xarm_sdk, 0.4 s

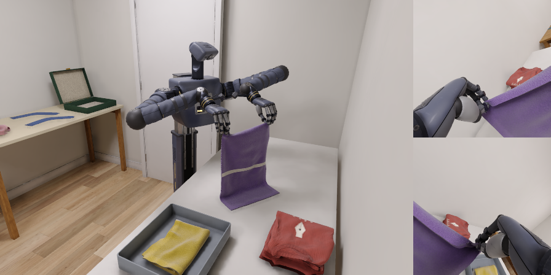R 542 -161 351, 45 0 -89, 89 0 45, 0, tips 14 40 125, 22 49 125, 8 51 127, -12 47 122, -28 49 109. L 543 90 349, 45 0 -90, -90 0 -45, 0, tips 21 -44 122, 23 -60 126, 4 -54 124, -13 -52 122, -28 -53 109. Base. Camera 1394 -840 742, -77 52 -36, 56 83 2
right.set_servo_cartesian([542.3, -160.9, 350.6, 153.2, -0.2, 89.8])
right.set_gripper_position(0)
right.move_thumb(14.5, 40.4, 124.8)
right.move_index(21.8, 48.8, 125.2)
right.move_middle(8.5, 51.0, 127.2)
right.move_ring(-12.4, 46.7, 121.6)
right.move_little(-27.5, 48.5, 109.0)
left.set_servo_cartesian([543.3, 89.6, 349.4, -153.6, 0.0, -90.2])
left.set_gripper_position(0)
left.move_thumb(20.6, -44.5, 121.6)
left.move_index(23.3, -60.5, 126.0)
left.move_middle(4.1, -53.9, 123.9)
left.move_ring(-12.6, -51.7, 121.8)
left.move_little(-27.8, -53.2, 109.3)
base.move(0.0, 0.0, 0.0)

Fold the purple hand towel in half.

right.set_servo_cartesian([500.2, -160.5, 307.9, 158.9, -0.1, 89.8])
right.move_thumb(19.0, 72.7, 108.0)
right.move_index(19.2, 31.4, 117.0)
right.move_middle(4.7, 39.3, 120.5)
right.move_ring(-12.5, 46.7, 121.6)
left.set_servo_cartesian([501.5, 89.4, 306.8, -159.1, 0.0, -90.2])
left.move_thumb(19.2, -65.6, 110.5)
left.move_index(20.3, -40.5, 117.9)
left.move_middle(4.6, -49.6, 121.2)
left.move_ring(-12.6, -51.6, 121.8)
left.move_little(-27.9, -53.1, 109.3)
